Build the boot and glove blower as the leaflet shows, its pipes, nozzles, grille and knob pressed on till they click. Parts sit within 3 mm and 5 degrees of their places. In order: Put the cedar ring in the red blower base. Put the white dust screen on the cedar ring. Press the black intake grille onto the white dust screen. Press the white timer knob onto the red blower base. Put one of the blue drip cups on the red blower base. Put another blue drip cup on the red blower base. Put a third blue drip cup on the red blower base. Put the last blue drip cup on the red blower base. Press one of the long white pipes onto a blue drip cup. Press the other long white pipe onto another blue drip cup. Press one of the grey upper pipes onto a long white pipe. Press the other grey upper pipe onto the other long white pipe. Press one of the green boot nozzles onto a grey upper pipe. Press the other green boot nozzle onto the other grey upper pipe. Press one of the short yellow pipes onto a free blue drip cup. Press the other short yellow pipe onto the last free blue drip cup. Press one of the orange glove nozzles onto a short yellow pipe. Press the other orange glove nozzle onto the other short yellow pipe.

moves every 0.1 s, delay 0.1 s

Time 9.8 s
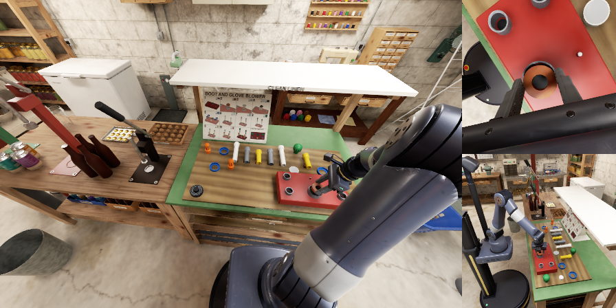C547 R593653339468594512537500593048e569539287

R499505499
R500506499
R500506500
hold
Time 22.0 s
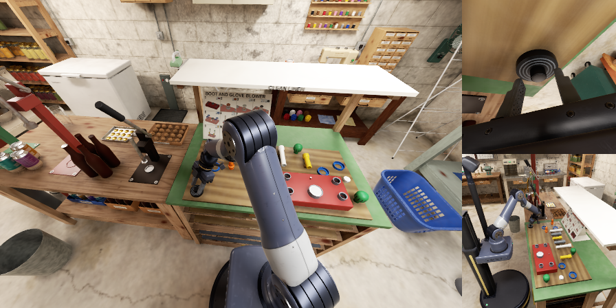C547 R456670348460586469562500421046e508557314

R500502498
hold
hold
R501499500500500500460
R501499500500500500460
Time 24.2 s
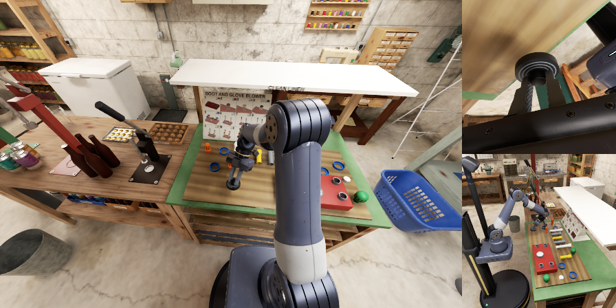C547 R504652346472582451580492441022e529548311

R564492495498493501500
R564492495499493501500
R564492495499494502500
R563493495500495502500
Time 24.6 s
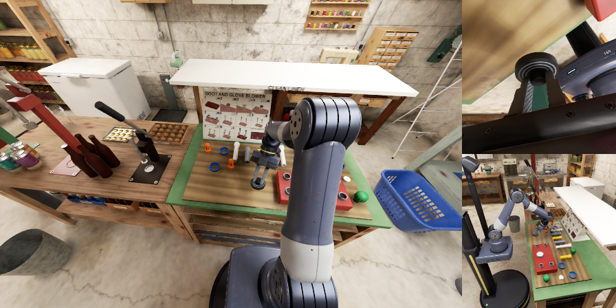C547 R532649344475580446586493450022e541547311

R562494494501495501500
R562494493502495501500
R564494493504495501500
R563495493505495500500
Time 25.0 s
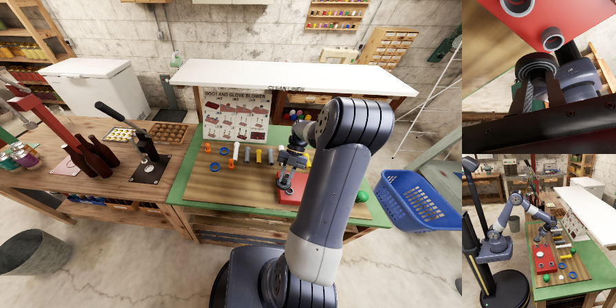C547 R556646342476580446589496455022e553546309

R562496492505496499500
R559499493505496499500
R553503493505496499500
R538510495504497499500
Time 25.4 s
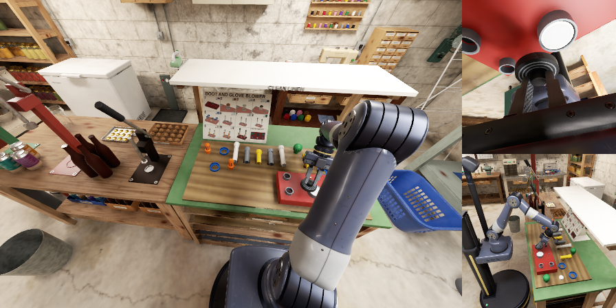C547 R585645339479585451592500460022e563547305

R522516497503498499500
R509512499
hold
R500500499500500499500
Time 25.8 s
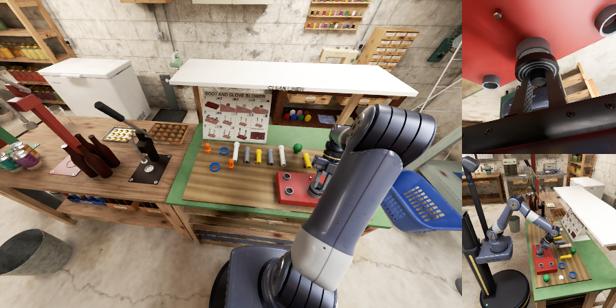C547 R593649337481586453593501463022e569549306

hold
R500500499
R500504499
R501509499
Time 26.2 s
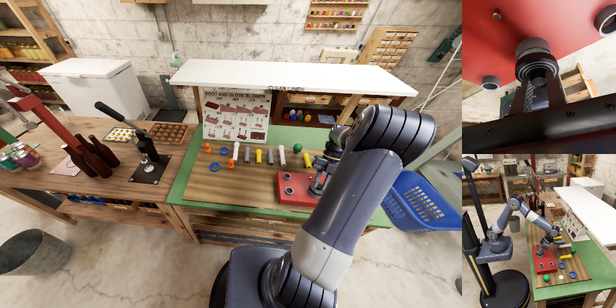C547 R593650337481586453593500463022e568549306

R501509499
R500506499
R500503500
R500504500
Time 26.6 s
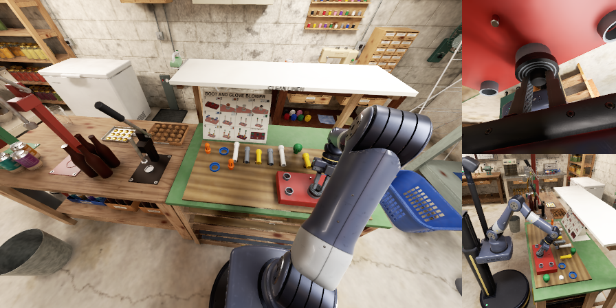C547 R593653337481586453593500463022e569550307

hold
hold
R499501500
R499498500
R499493499
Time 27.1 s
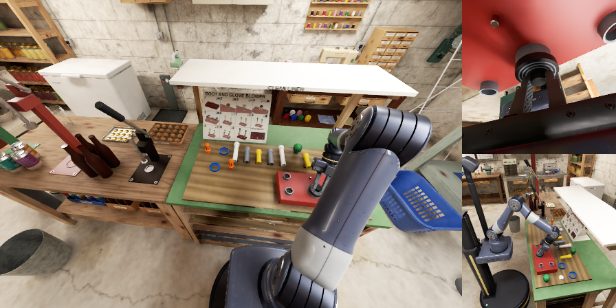C547 R593653337481586453593500463022e570550307

R500490499
R500492499
hold
hold
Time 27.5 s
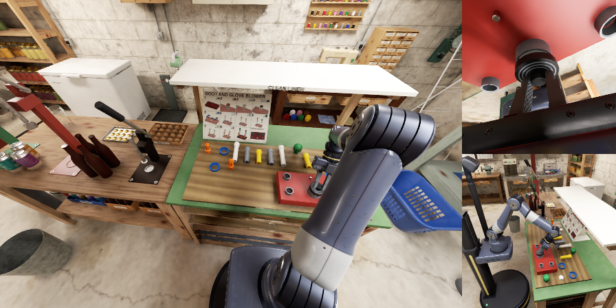C547 R593650337481586453593500463022e569549306

hold
hold
hold
R499500500
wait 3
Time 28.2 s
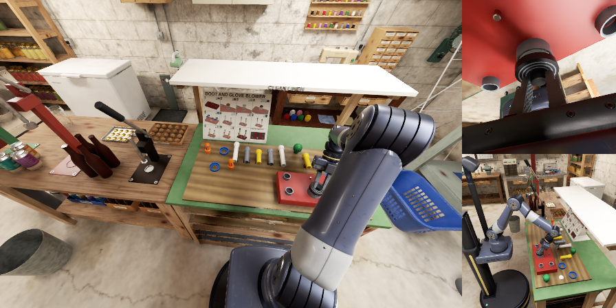C547 R593650337481586453593500463022e569549306

R500503499
R500507499
R500508499
R500506499
R500503499
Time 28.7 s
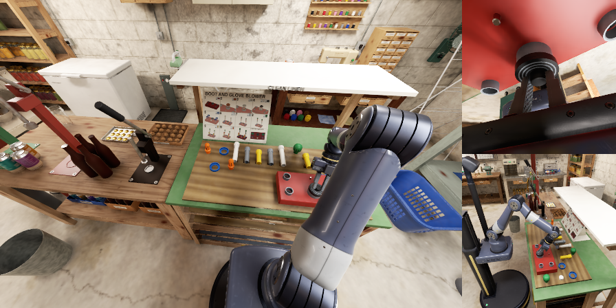C547 R593653337481586453593500463022e569550307

R500502499
hold
hold
R500500499
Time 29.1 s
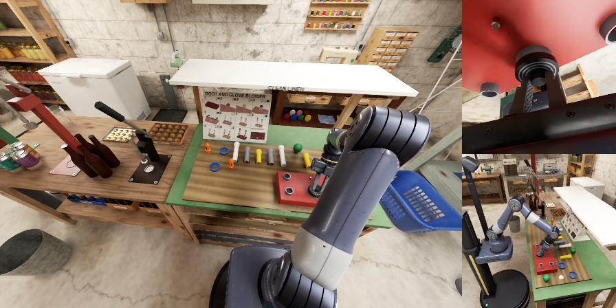C547 R593654337481586453593500463022e570550307

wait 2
R500504499
R500508499
R500509499
R500512499
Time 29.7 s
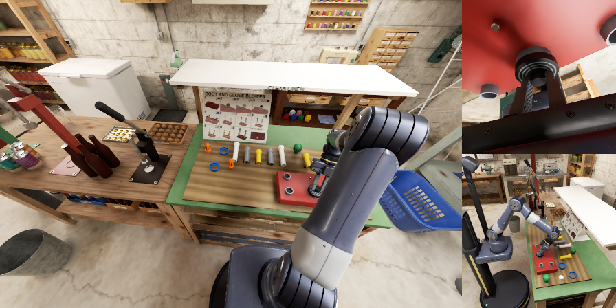C547 R593655338481586453593500463022e570551308

hold
R500510499
R500503499
R500497498501500499500
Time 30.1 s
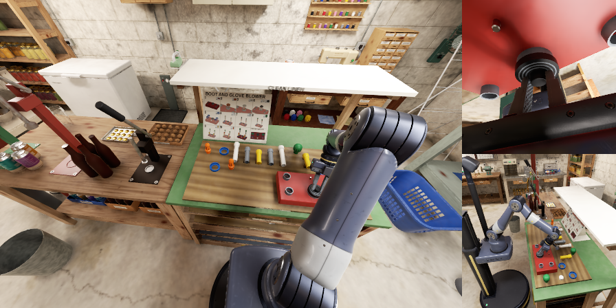C547 R593655338481586453593500463022e570551309

R500495498
hold
hold
R500497499
R500499499499500500512
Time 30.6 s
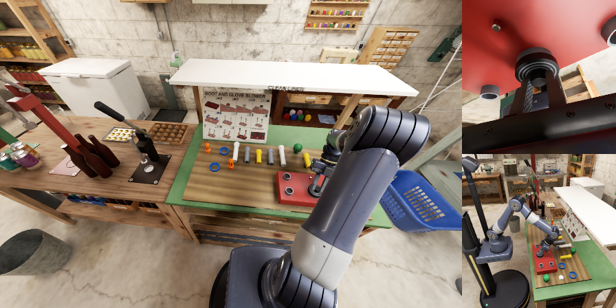C547 R593655337482587454593500463022e569550307

R500500499
hold
hold
hold
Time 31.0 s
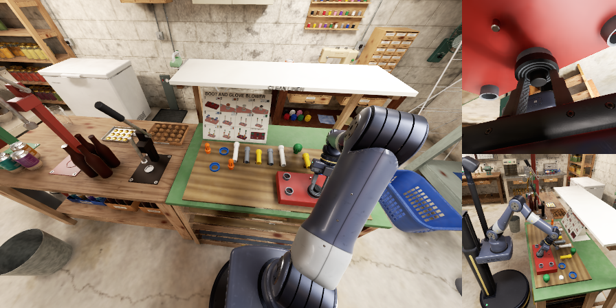C547 R593655337482586453593499463034e570551308

hold
R504485506501501500500
R511473514502502498516
R529478521508507493500
R547492525514512489500
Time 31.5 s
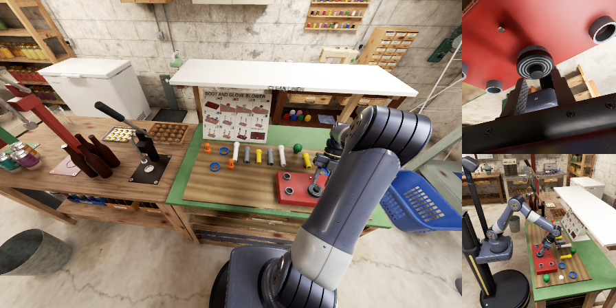C547 R595649341482587455592499461038e569550307

R558501525518515487500
R561507525520517485500
R562510524520517485500
R561512523520517486500
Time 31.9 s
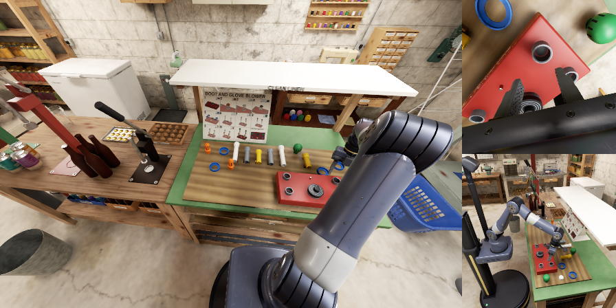C547 R618649352493598480581494442050e576551304

R557514520519516487500
R551518517516513489500
R533521512511508493500
R517522507506504496500
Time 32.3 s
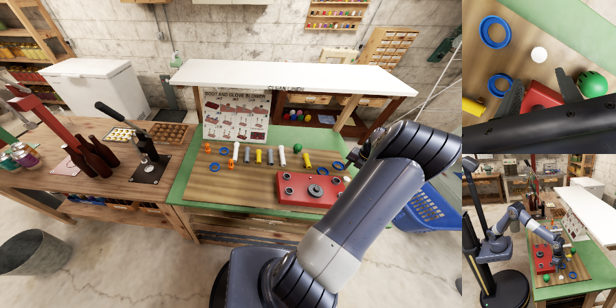C547 R645656361510599507564499423050e585556303

R506515503
hold
hold
hold
hold
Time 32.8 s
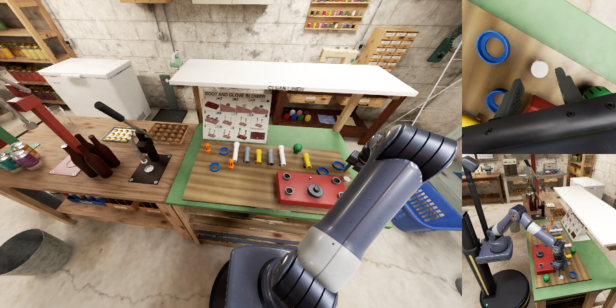C547 R648662362513599511562500422050e588560305

hold
R501510500
R502520501
R502523501
R502521501
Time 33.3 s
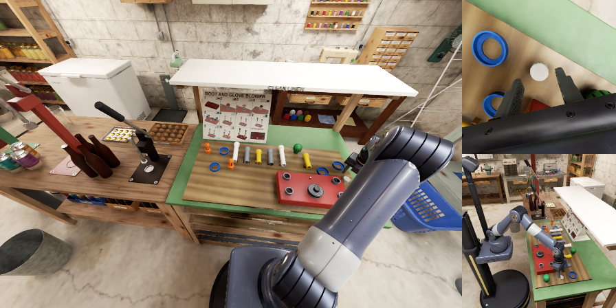C547 R648666363513599511562500422050e589562306

R501516500
R501511500
R500505500
hold
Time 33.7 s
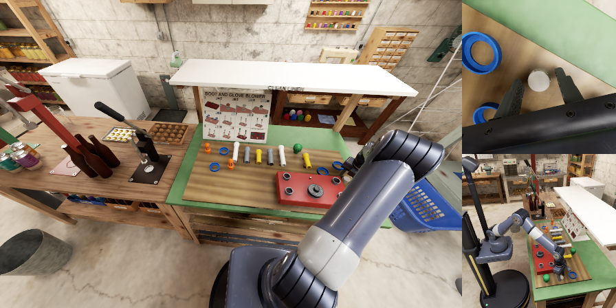C547 R649674363513599511562500422050e592566308

hold
R500499499500501499460
R500499499500501499460
R499499499500500500460
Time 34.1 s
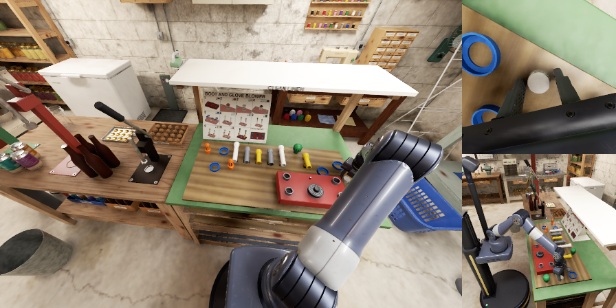C547 R649674363513599510562500421045e592567309

R499499499500500500464
hold
hold
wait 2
R499482500
